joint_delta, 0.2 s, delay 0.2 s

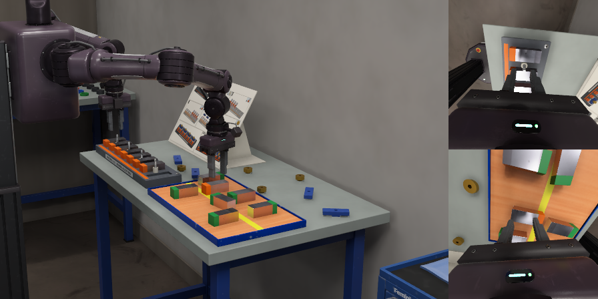R joints 94 48 -110 92 -73 1 26, 504 -268 63, 0 0 -100, -95 -30 0, 40. L joints 116 69 -131 118 -71 1 46, 394 319 89, 0 0 -100, 100 0 0, 29. Torso joints 789. Base. Camera -493 -2098 744, 47 84 -28, 87 -49 0

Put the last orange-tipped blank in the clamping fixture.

R473509525505495480669500 B500500500
